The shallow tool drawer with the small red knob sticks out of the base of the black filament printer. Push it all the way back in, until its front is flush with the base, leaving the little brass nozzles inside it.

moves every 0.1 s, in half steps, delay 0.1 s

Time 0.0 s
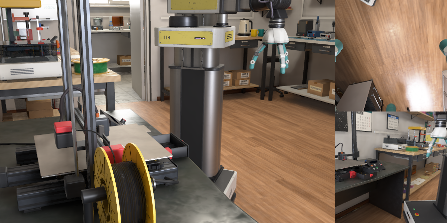C515 R603550595500600500593500463142t500418647i571541647m429541647e587488615

hold
R491500491500506500500
R476500478500516500500
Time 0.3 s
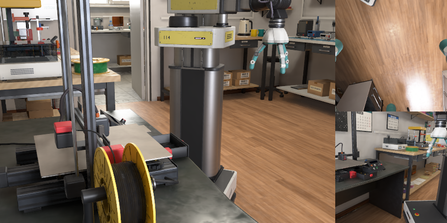C515 R603550594500600500593500463142t500418647i571541647m429541647e587488615

R456500458500528500500
R440500441500538500500
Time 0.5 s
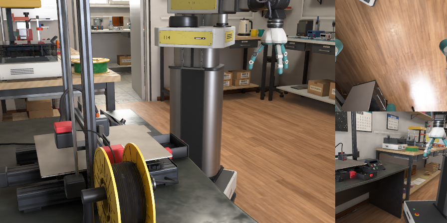C515 R600550592500600500590500456142t500418647i571541647m429541647e585488613

R425500425500546500500
R414500416500554500500
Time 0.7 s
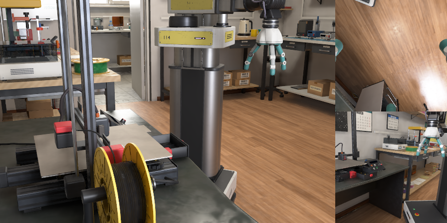C515 R593550585500600500582500443142t500418647i571541647m429541647e581488608

R409500412500558500500
R407500410500560502500
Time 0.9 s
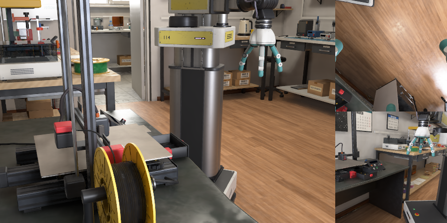C515 R584550576500600500570500428142t500418647i571541647m429541647e574488600

R407500410500558502500
R407500410498558502500
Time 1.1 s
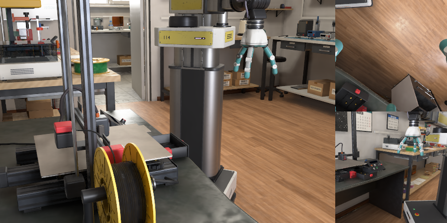C515 R574550567500600501553501415142t500418647i571541647m429541647e566488592

R407500410498558500500
R409500410498558500500
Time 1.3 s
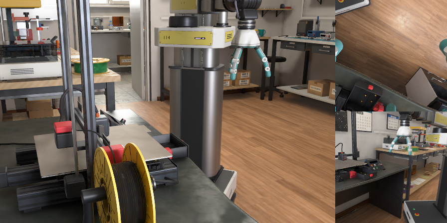C515 R565550557500600500534500406142t500418647i571541647m429541647e559488584

R414500416500554500500
R423500425500550502500
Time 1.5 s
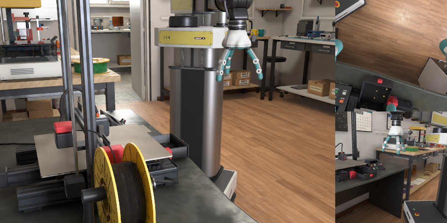C515 R555550548501600500514500401142t500418647i571541647m429541647e551488575

R438500441500540502500
R456500456500528502500
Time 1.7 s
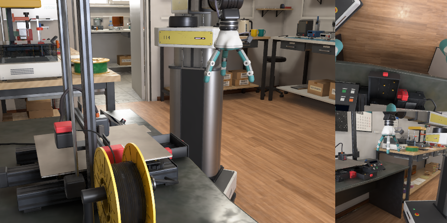C515 R548550541500600500497500400142t500418647i571541647m429541647e544488567

R474500474498516500500
R489500489498508500500
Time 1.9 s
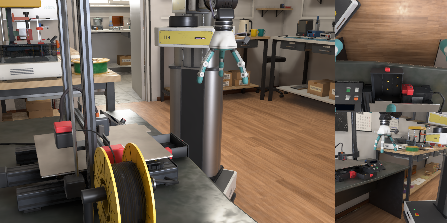C515 R544550537500600501488501401142t500418647i571541647m429541647e540488562

R498500500
hold
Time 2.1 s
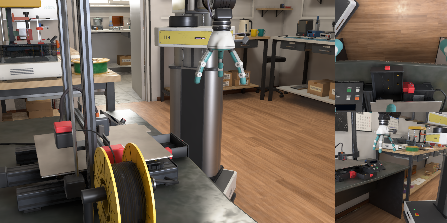C515 R543550536500600500486500401142t500418647i571541647m429541647e539488561

hold
R500502500
R500510500e502510498
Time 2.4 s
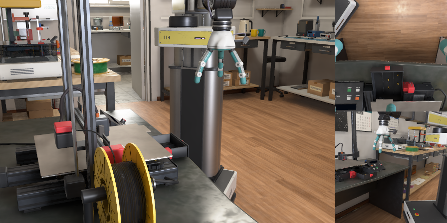C515 R543550536500600500486500401142t500418647i571541647m429541647e539488561

R500522500e502522498
R500534500e502534498
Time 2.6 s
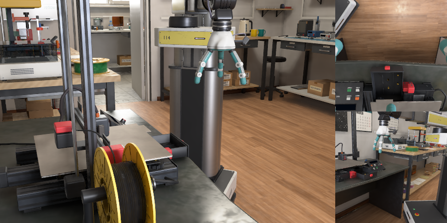C515 R543551536500600500486500401142t500418647i571541647m429541647e539489561

R500544500e502542498
R500554500e502546498
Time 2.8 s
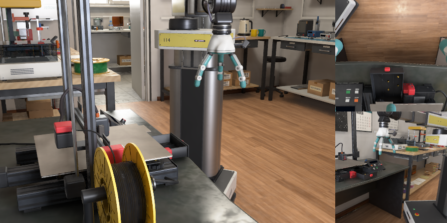C515 R543554536500600500486500401142t500418647i571541647m429541647e539492561

R500562500e502548498
R500562500e502546498
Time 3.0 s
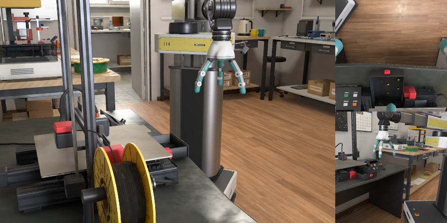C515 R543559536500600500486500401142t500418647i571541647m429541647e539497561

R500560500e502546498
R500562500e500546498
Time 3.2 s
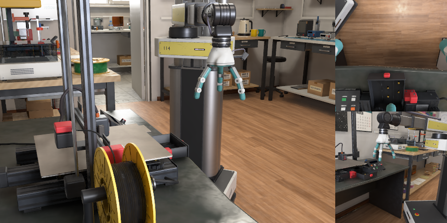C515 R543564536500600500486500401142t500418647i571541647m429541647e539502561

R500560500e500546498
R500560500e500546498
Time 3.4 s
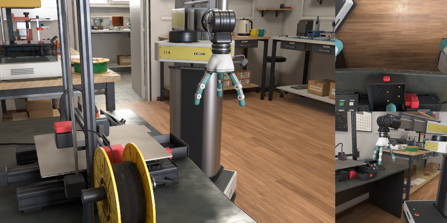C515 R543569536500600500486500401142t500418647i571541647m429541647e539507561

R500560500e500546498
R500558500e500546498
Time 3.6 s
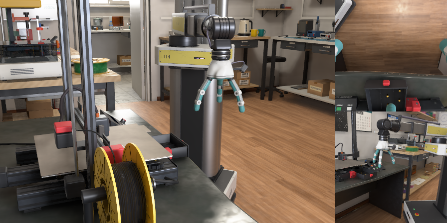C515 R543574536500600500486500401142t500418647i571541647m429541647e539512561

R500560500e500546498
R500558500e500546498
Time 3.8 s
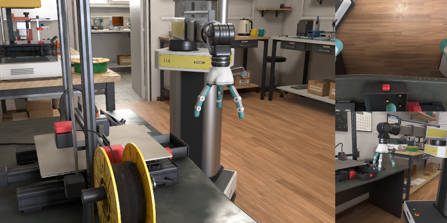C515 R543579536500600500486500401142t500418647i571541647m429541647e539517561

R500560500e500546500
R500560500e500546500
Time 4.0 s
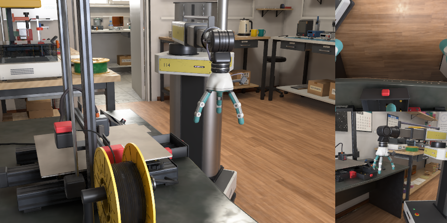C515 R543584536500600500486500401142t500418647i571541647m429541647e539522561

R500560500e500546500
R500560500e500546500
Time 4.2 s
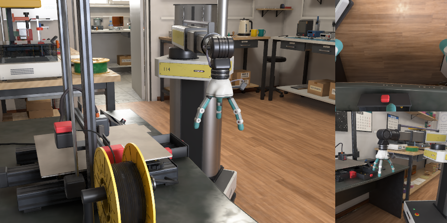C515 R543589536500600500486500401142t500418647i571541647m429541647e539527561

R500560500e500546500
R500556500e500546500
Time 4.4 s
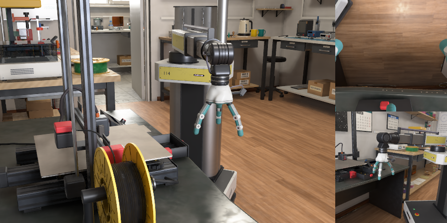C515 R543594536500600500486500401142t500418647i571541647m429541647e539532561

R500546500e500546500
R500532500e500534500
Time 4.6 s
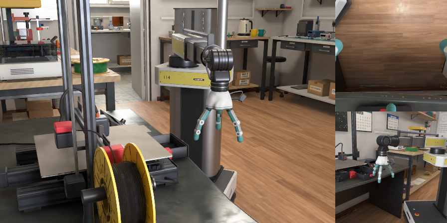C515 R543599536500600500486500401142t500418647i571541647m429541647e539537561

R500516500e500516500
hold
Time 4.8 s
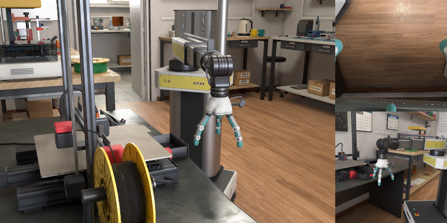C515 R543603536500600500486500401142t500418647i571541647m429541647e539541561

hold
R478498506
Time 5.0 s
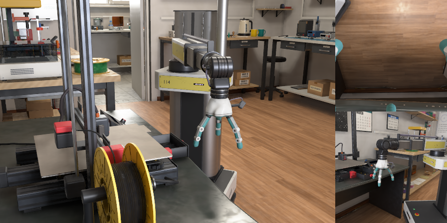C515 R543603536500600500486500401142t500418647i571541647m429541647e539542561

R461498512
R454500506
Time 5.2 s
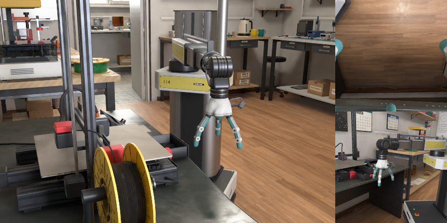C515 R542603536500600500487500401142t500418647i571541647m429541647e538542562

R459500496
R459500486
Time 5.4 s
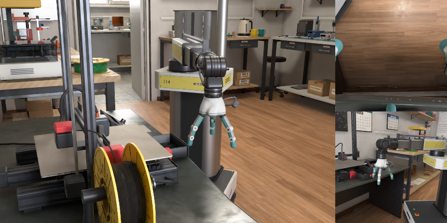C515 R537603537500600500486500401142t500418647i571541647m429541647e534542563

R450498481
R441500475
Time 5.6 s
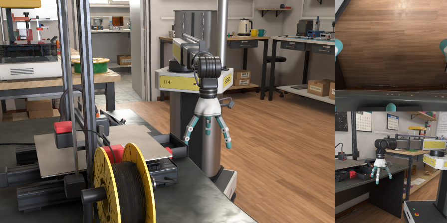C515 R533603536500600500486500401142t500418647i571541647m430541647e530542562

R435500472
R435500472m498501499
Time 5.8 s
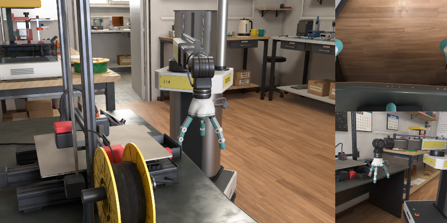C515 R527603534500600500486500401142t500418647i571541647m430540647e526542559

R439500474
R452500478
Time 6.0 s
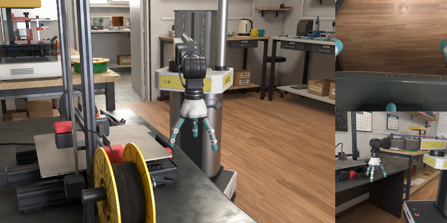C515 R520603531501600500486500401142t500418647i571541647m430540647e520541556

R464500485
R477500490m498502499
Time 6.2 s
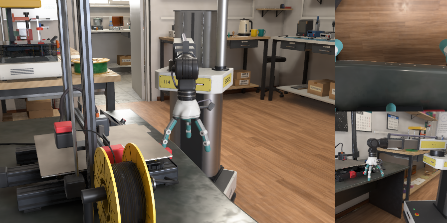C515 R515603528501600500486500401142t500418647i571541647m430540647e515542554

R485500493
R492500497
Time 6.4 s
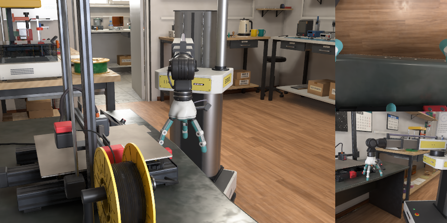C515 R512603527500600500486500401142t500418647i571541647m430541647e513542553

R494500499
R496500498m498501499
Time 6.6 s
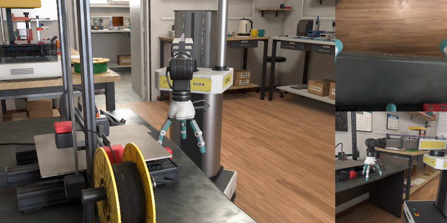C515 R511603527500600500486500401142t500418647i571541647m429541647e512542552

R496500498
R496500498
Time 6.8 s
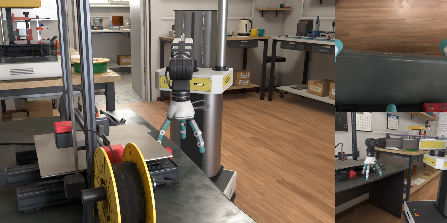C515 R511603527500600500486500401142t500418647i571541647m429541647e512542552

R496500498
R496500498
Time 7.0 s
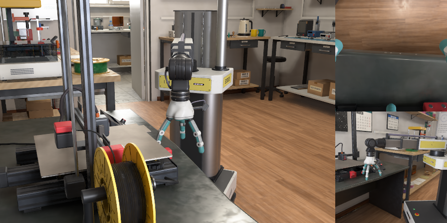C515 R511603526500600500486500401142t500418647i571541647m429541647e512542552

R496500498m498501499
R496500498
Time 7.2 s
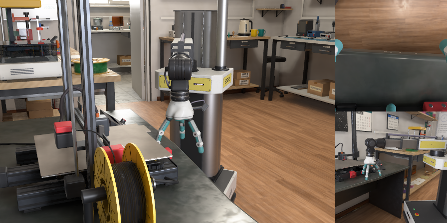C515 R510603526500600500486500401142t500418647i571541647m429541647e511542552

R496500498
R496500498
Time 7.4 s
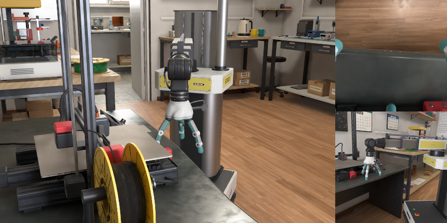C515 R510603526500600500486500401142t500418647i571541647m429541647e511542552

R494500497
hold
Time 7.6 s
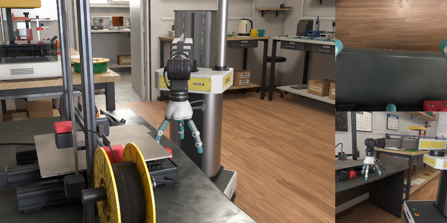C515 R509603526500600500486500401142t500418647i571541647m429541647e511542552

Rm498501499
Rm497502499
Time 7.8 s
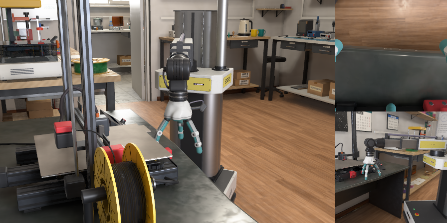C515 R509603526500600500486500401142t500418647i571541647m430540647e510542551

hold
R502500502
R517500508
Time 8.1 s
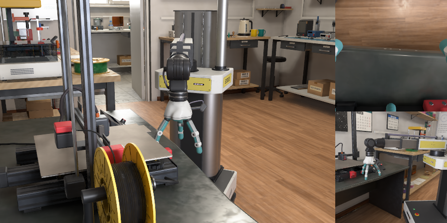C515 R509603526500600500486500401142t500418647i571541647m429540647e510542551

R536500517
R563500526m500500499
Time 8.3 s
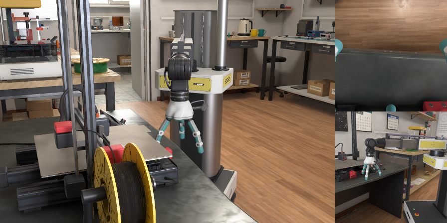C515 R511603527500600500486500401142t500418647i571541647m427542646e511542552

R579500533m502499500
R580500535
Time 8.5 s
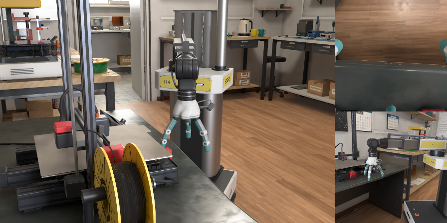C515 R518603530500600500486500401142t500418647i571541647m428542646e516542554

R569500530
R550500521
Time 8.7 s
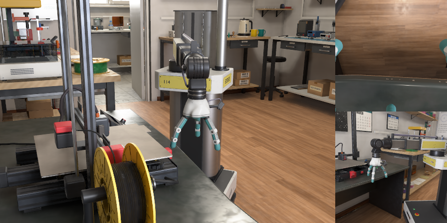C515 R526603533500600500486500401142t500418647i571541647m429541646e523542558

R531500513
R513500507
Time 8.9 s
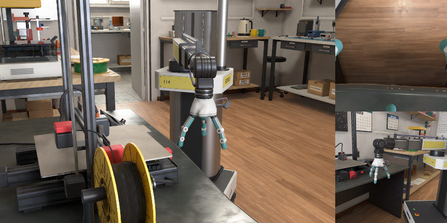C515 R531603535500600500486500401142t500418647i571541647m429541646e528542560

hold
hold
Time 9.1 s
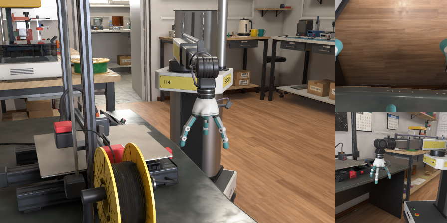C515 R532603536500600500486500401142t500418647i571541647m429541646e530542561

hold
hold
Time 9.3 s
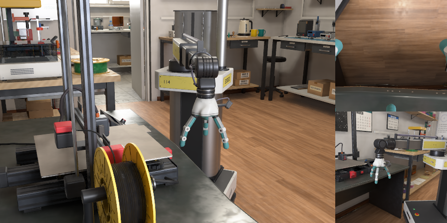C515 R532603536500600500486500401142t500418647i571541647m429541646e530542561

hold
hold
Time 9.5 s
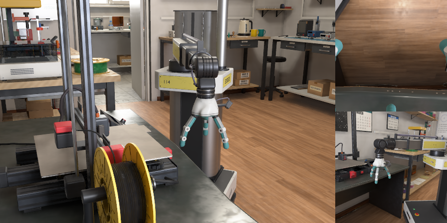C515 R532603536500600500486500401142t500418647i571541647m429541646e530542561

hold
hold
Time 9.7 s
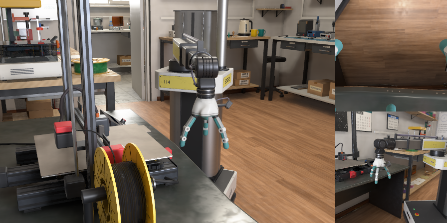C515 R532603536500600500486500401142t500418647i571541647m429541646e530542561

done
